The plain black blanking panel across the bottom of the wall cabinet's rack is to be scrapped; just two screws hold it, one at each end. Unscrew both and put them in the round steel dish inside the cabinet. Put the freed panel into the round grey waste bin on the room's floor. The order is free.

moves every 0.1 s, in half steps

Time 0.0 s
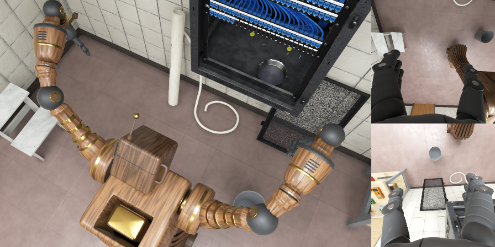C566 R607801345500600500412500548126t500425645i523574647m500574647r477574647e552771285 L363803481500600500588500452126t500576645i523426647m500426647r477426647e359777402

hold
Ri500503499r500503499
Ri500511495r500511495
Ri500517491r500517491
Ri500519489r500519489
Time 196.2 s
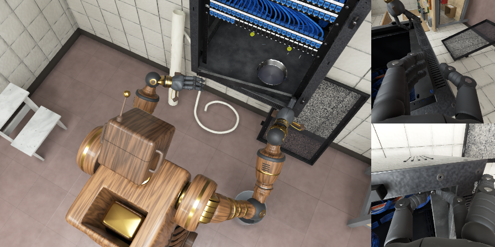C566 R613839424548525584489597478000t500489644i523595636m500506645r477596635e565875309 L506852454597526497476593527026t500522645i523479647m500479647r477479647e416888397

L505502513
L507500521
L508500524
L507500521
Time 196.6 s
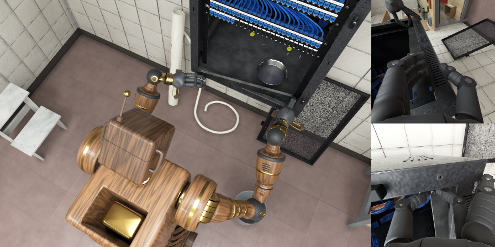C566 R613839424548525584489597477000t500489644i523595636m500506645r477596635e565875309 L508852458597526497476593527025t500522645i523479647m500479647r477479647e417887399

L505500516
L505500513
L503500513
L504500511
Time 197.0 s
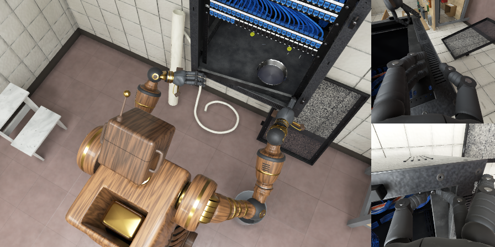C566 R613839424548525584489597477000t500489644i523595636m500506645r477596635e565875309 L509852461597526497476593527025t500522645i523479647m500479647r477479647e418886401

L504500511
L503500508
L502502505
hold
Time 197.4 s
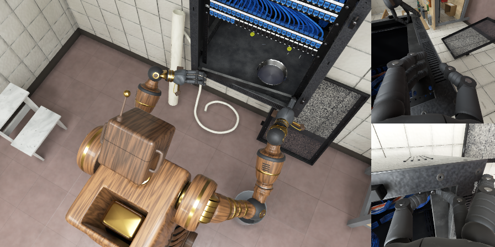C566 R613839424548525584489597477000t500489644i523595636m500506645r477596635e565875309 L509852462597526497476593527025t500522645i523479647m500479647r477479647e418885402

hold
R501496503
R500496500
R498498499
R496496498
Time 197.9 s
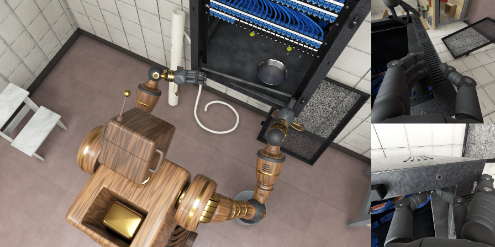C566 R612839424549525584489597478000t500489644i523594637m500506645r477594636e565874308 L509852462597526497476593527025t500522645i523479647m500479647r477479647e418885402

R495494497r500494504
R495492497
R496494498i500496503r500494504
hold
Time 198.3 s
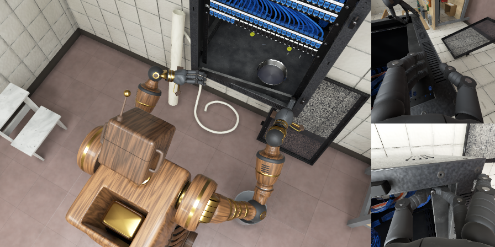C566 R611838423549524584490597478000t500489644i523590639m500506645r477591639e565874307 L509852462597526497476593527025t500522645i523479647m500479647r477479647e418885402

Rt500504499m500493497r500495503
Rt500503499i500499500m500494497r500496502
Rt500504499m500492497
R493498496t500505498m500491496r500495503 L497498496
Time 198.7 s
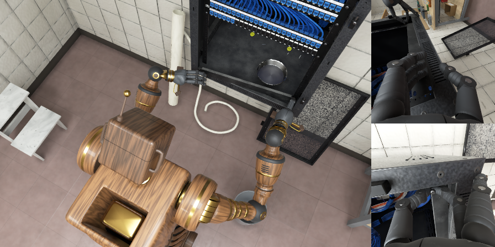C566 R611838423548524584490597478000t500489644i523589640m500506645r477590639e565874307 L509852462597526497476593527025t500522645i523479647m500479647r477479647e418885402

R484498492502500501500r500493504 L496500496
R467498495505498509500t500506498i500502499r500493504 L490502493
R446494500509496518500t500504499m500494498r500496502 L485504490502498501500
R420484503514496531500t500502500i500506496m500497499r500499500 L477508488
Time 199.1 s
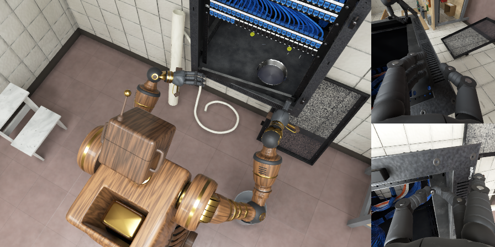C566 R604838422546524586483597482000t500489644i523587642m500506645r477582643e564876306 L507852461596526498475593527025t500522645i523479647m500479647r477479647e416886401

R407474503517496542500i500506496r500503498 L470512489504496502500
R418462508519500547500t500502499i500506496m500496498r500505497 L461516492505496503500
R442450518517506551500t500504499m500495498 L458520495507496504500
R477440533515512552500t500504498i500502498m500494497r500501499 L454522498507494504500
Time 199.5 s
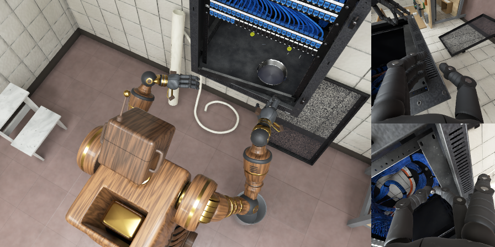C566 R587830424537527589450586495000t500488645i523592638m500506646r477586641e557879318 L499856459596528502473591530025t500522645i523479647m500479647r477479647e407889398

R507432548512518553500t500505498i500499500m500493497r500498501 L453524499507494504500
R530434566506520552500t500504498i500498501m500494497r500496502 L455524500509496504500
R537442579497518552500t500502499i500502499m500497498r500499501 L455522500509496504500
R525462586488514552500i500505496m500496498r500502499 L453522499509496504500
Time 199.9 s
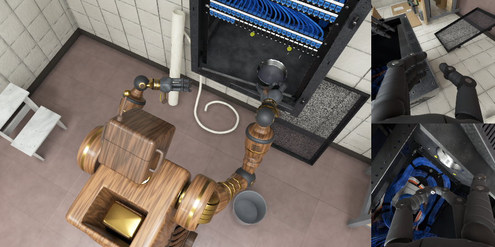C566 R592816438537539585420560507000t500489644i523587641m500506646r477584642e556867347 L489861459595531508468588534025t500522645i523479647m500479647r477479647e393890396

R508482589480510550500t500503499m500495498 L452522498511496505500
R497504588476510548500i500504497m500493497r500501499 L452520498510498507500
R492522585474514548500t500505498i500503498m500492497r500498501 L451518500512498508500
R493538577474518543500i500502499m500491496r500496502 L453518501512498508500
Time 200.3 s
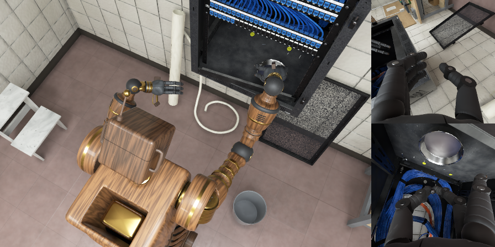C566 R591817458524564573404527508000t500489644i523589640m500506645r477585641e551847369 L478866459593535512463583541025t500522645i523479647m500479647r477479647e376887394

R498546568476522539500t500506498i500501499m500491496r500495503 L455518500512498508500
R506554556476528535500r500495503 L455516500512500508500
R513560546478532531500i500499500m500491496r500496502 L454514502510500507500
R516564535480536526500i500496502r500497501 L457512506512500508500
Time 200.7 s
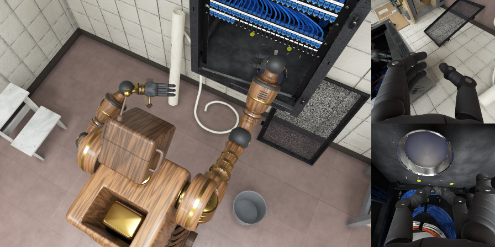C566 R592829471516582555403502525000t500489644i523589640m500506645r477580644e548831378 L468870460590540516458577547025t500522645i523479647m500479647r477479647e360880394

R519564525482538522500t500506497i500495503 L459510506511500510500
R522566518484540519500i500494503 L458508508511500510500
R524564510487540513500 L462506510511498510500
R521560502490534511500i500496502 L465504512510498507500
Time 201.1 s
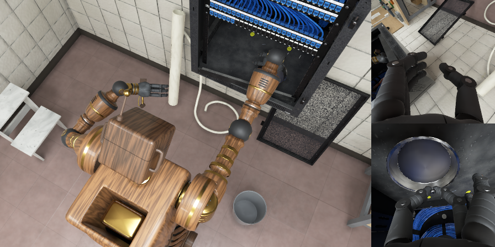C566 R596843475517591539415494553000t500489644i523583643m500506645r477578645e547819381 L459872462587545520452570553025t500522645i523479647m500479647r477479647e346870395

R512546499496518504500t500506498i500496502 L471502510508500506500
R504530497t500505499i500496502m500492497 L480500508506500505500
R501516498500500500500t500502499i500498501m500496498r500501500
Rt500502499i500503498m500497499r500505498
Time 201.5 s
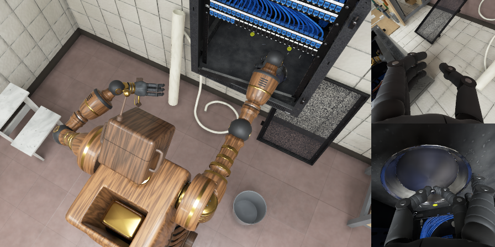C566 R597850475518592535420493560000t500489645i523579645m500506646r477578645e547819381 L454873463585547522449565556025t500522645i523479647m500479647r477479647e340864397

Ri500507496r500508496 L500498500
Ri500508496r500508496
Rt500501500i500503498m500498499r500503498
Ri500496502m500499500r500496502
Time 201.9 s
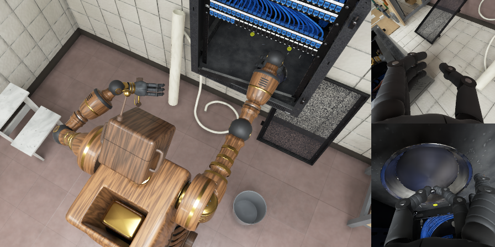C566 R597850475518592535420493560000t500489644i523586641m500507646r477586641e547819381 L454872464585547522449565556025t500522645i523479647m500479647r477479647e340863397

Rt500499500i500494503m500501500r500494503
Rt500497500m500503500
Rt500496500m500504500
Rt500493500i500503499m500508500r500503499
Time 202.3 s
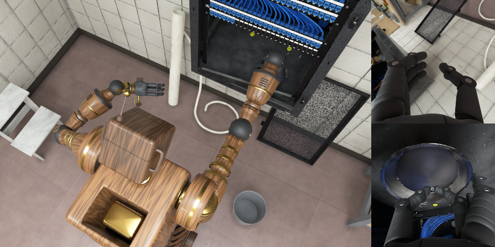C566 R597850475518592535420493560005t500487645i523581644m500509646r477581644e547819381 L454872464585547523449565556025t500522645i523479647m500479647r477479647e340863397

Rt500492500i500512493m500510500r500512493
Ri500514492r500515491
Ri500513491m500506500r500513491
Ri500511491r500512491
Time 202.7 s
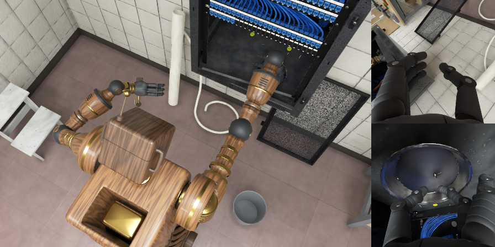C566 R597850475518592535420493560020t500480645i523593637m500518646r477592637e547819381 L454872464585547523449565556025t500522645i523479647m500479647r477479647e340863397

Ri500505496
Ri500505496
Rr500503498
Ri500504496
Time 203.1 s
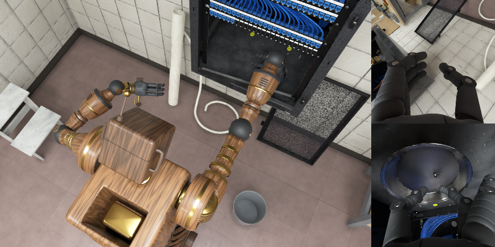C566 R597850475518592535420493560023t500479645i523599632m500520646r477602630e547819381 L454872464585547523449565556025t500522645i523479647m500479647r477479647e340863397

Ri500503497
R498492499i500503497
R498476499i500503498r500501499
R500464500
